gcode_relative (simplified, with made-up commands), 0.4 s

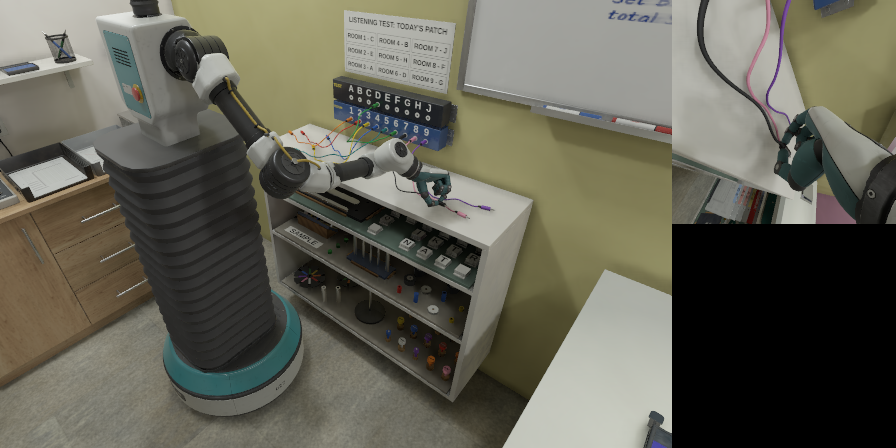R 411 -640 884, -2 -57 -82, 100 -9 4, 1, tips 17 35 106, 19 57 108, 6 44 64, -10 41 57, -21 41 52. Base. Camera -526 -1111 1549, 59 56 -58, 67 -74 -3

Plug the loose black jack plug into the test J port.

G91 G1 X48.4 Y37.7 Z40.4 A0.4 B4.9 C18.6 S0.1
M100 (thumb) -0.9 -6.8 5.1
M100 (index) -1.3 4.9 5.1
M100 (ring) 0.0 2.1 -0.8
M100 (little) -0.6 1.5 -1.3
